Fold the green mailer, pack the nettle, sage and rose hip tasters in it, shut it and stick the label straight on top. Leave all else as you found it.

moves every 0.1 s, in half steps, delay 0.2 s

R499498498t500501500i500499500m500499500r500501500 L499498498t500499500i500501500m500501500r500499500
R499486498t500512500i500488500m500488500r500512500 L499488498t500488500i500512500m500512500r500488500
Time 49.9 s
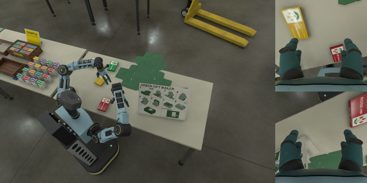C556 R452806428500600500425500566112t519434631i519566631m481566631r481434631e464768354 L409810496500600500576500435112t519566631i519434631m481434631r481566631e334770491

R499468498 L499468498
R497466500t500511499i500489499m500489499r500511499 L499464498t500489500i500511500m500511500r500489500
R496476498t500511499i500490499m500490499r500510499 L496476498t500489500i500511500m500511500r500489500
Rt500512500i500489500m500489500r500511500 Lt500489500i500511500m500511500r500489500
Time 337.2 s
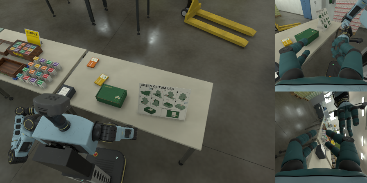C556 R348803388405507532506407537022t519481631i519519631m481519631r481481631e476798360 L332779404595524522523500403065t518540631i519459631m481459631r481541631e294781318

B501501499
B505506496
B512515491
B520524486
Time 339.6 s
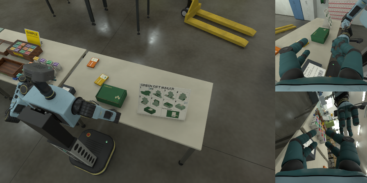C556 R323803447414507551514407535022t519481631i519519631m481519631r481481631e443799393 L311779466597524502502500400065t518540631i519459631m481459631r481541631e256781390

R493552508520500493500
R491572512527500489500
R491576512529500488500
R490578510529500488500
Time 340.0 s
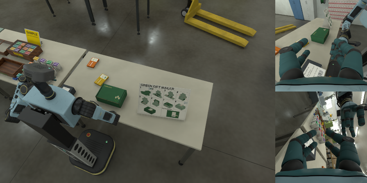C556 R322808448414505551511405528022t519481631i519519631m481519631r481481631e440800390 L311779466597524502502500400065t518540631i519459631m481459631r481541631e256781390

R490578510529500488500
R487578513529502488500
R481572515526502491500
R465552524517502492500
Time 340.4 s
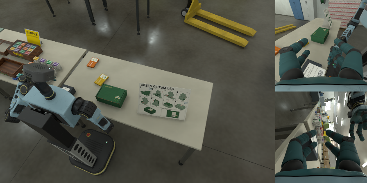C556 R320821450414502551504401510022t519481631i519519631m481519631r481481631e428806376 L311779466597524502502500400065t518540631i519459631m481459631r481541631e256781390

R452528529509500496500
R450512531
R458504527
R467500520
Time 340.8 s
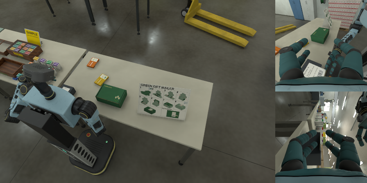C556 R313830455414499552501400500022t519481631i519519631m481519631r481481631e413808372 L311779466597524502502500400065t518540631i519459631m481459631r481541631e256781390

R475498514
R486500508
hold
hold
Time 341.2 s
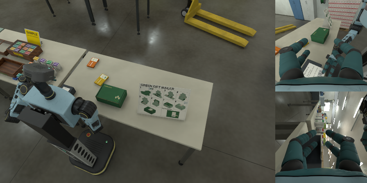C556 R307830458414499551500400500022t519481631i519519631m481519631r481481631e406808377 L311779466597524502502500400065t518540631i519459631m481459631r481541631e256781390

Rt500505500i500495500m500495500r500504500
R502498499
Rt500505500i500495500r500504500
Rt500505500i500495500m500495500r500504500
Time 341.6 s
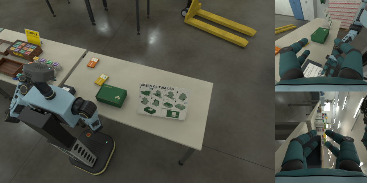C556 R307830459414500551500400500018t519484631i519517631m481517631r481483631e406808378 L311779466597524502502500400065t518540631i519459631m481459631r481541631e256781390

Rt500505500i500495500m500495500r500504500
Rt500505500i500495500m500495500r500504500
Rt500506500i500495500m500495500r500504500
Rt500505500i500495500m500495500r500504500
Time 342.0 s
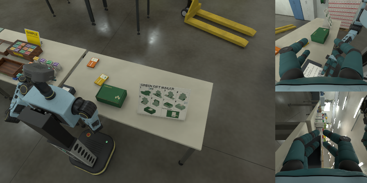C556 R307830459414500551500400500004t519491631i519511631m481511631r481488631e406808378 L311779466597524502502500400065t518540631i519459631m481459631r481541631e256781390

Ri500495500m500495500r500504500
Rr500504500
Rm500500499r500504500
Rt500504498i500495498m500495498r500503499
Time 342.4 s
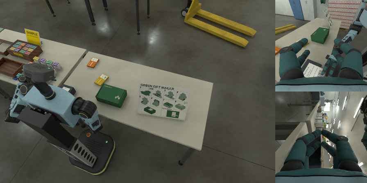C556 R307830459414500551500400500000t519494632i519508632m481507631r481492631e406808378 L311779466597524502502500400065t518540631i519459631m481459631r481541631e256781390

Rt500505498i500494497m500494497r500504498
Rr500503498
hold
hold
hold
R503500500
Rt500503498i500495497
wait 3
R503480500 L546512528492504496500t500495500i500505500m500505500r500495500e506534544
R504454499i500496498 L591526553485508494500e498550587
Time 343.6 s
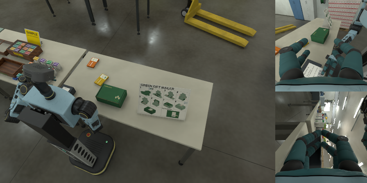C556 R307830459414500551500400500000t519495631i519507631m481507631r481493631e406808378 L311779466597524502502500400065t518540631i519459631m481459631r481541631e256781390

R508416501m500495498 L623534575480512490500t500495500i500505500
R517394499 L630536577480512490500t500495500i500505500m500505500r500495500
R550400497497500502500 L633534572480512493500t500495500i500505500m500505500r500495500
R586424494495500504500t500502499 L637530567482514496500t500495500i500505500m500505500r500495500
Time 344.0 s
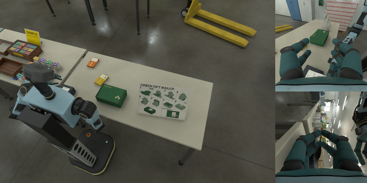C556 R307823459414500552500400500000t519495631i519507631m481506631r481493631e412808381 L323783473598520495497493400056t518536631i519463631m481463631r481537631e255788402

R616450494494500505500 L643520552484518502500t500495500i500505500m500505500r500495500
R629464494494498505500 L648510535487524510500t500495500i500505500m500505500r500495500e557520643
R632472495494500505500 L651500520491528514500t500495500i500505500m500506500r500495500e578514642
R632474495494500505500 L654494513492530519500t500495500i500505500m500506500r500494500e599506636
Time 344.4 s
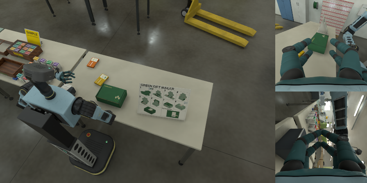C556 R320809458415501552500400503000t519495631i519507631m481506631r481493631e434803392 L347788485597514483485481403045t518530631i519468631m481469631r481531631e258794428

R633476496494500505500 L656492509493530520500t500495500i500505500m500506500r500494500
R633478496494498505500 L656492509495530524500t500495500i500505500m500506500r500494500
R633478496494498505500e559452419 L655504505507528535500t500495500i500505500m500506500r500494500
R632482495492500506500i500496498e549450419 L650520501521524547500t500495500i500505500m500506500r500494500
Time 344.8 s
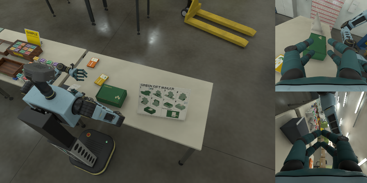C556 R344805458415502552503400509000t519494631i519507631m481506631r481492631e452794384 L374788488591521463470473409033t518523631i519474631m481475631r481525631e275796452

R634488493491500504500e541448426 L638536495535518559500t500495500i500505500m500506500r500494500
R634496493491500504500e536446435 L625546492544514567500t500495500i500505500m500506500r500494500
R635502495489500506500t500502499e531446446 L618552493549512571500t500495500i500505500m500506500r500494500
R633506496490500507500e528444458 L608550493550512568500t500495500i500505500m500506500r500494500
